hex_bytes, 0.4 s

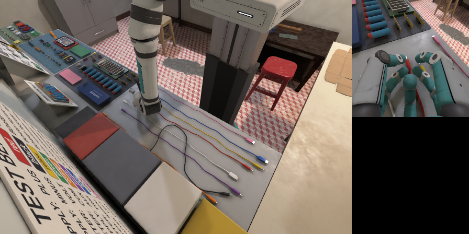R -212 632 616, -38 54 75, 72 68 -12, 25, tips 0 -28 147, 28 -9 147, 7 10 147, 12 -17 93, -12 -3 146. Base. Camera 669, -2 80 60, 100 3 0

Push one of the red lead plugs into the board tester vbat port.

7E57D26EB74B7BB818D84800800800800800800800800800800800800800800800800800800
